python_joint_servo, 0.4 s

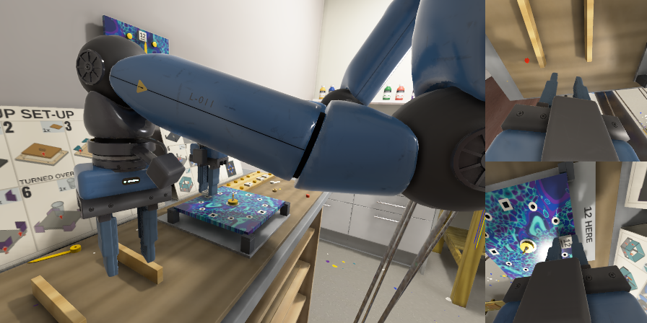R joints -25 21 74 0 -96 -64, 521 -8 929, 1 0 -100, 100 -1 1, 23. L joints 15 -3 110 0 -107 -34, 398 304 949, 0 0 -100, -32 -95 0, 34. Torso joints 816. Base. Camera 145 461 1136, 49 -85 -21, -86 -51 5
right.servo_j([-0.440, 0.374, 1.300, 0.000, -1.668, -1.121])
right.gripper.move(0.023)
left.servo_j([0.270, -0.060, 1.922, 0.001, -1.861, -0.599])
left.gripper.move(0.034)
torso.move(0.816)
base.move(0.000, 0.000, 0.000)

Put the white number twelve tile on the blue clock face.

right.servo_j([-0.441, 0.379, 1.250, -0.002, -1.629, -1.120])
right.gripper.move(0.000)
left.servo_j([0.270, -0.055, 1.915, 0.001, -1.861, -0.599])
